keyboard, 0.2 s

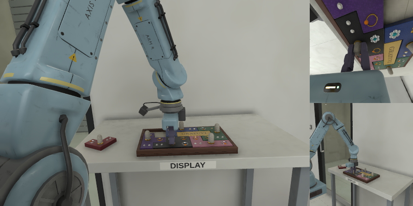R 40 241 538, 0 100 0, 14 0 99, 16. Camera 284, -1 23 97, 100 6 0

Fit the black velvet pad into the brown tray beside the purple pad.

> z10
